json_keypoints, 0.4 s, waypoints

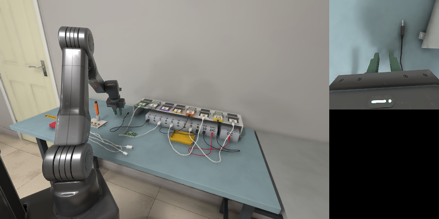R 408 463 30, 21 27 -94, 78 -62 0, 24. Base. Camera 44 -508 505, 57 72 -40, 80 -60 5
{"arm": {"points": [382.5, 430.3, 142.9, 390.7, 476.2, 30.2, 425.1, 448.8, 30.1]}, "base": [0.0, 0.0, 0.000]}

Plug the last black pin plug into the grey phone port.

{"arm": {"points": [412.0, 456.4, 163.0, 430.0, 503.5, 51.9, 460.1, 471.4, 51.8]}, "base": [0.2, 0.1, 0.000]}
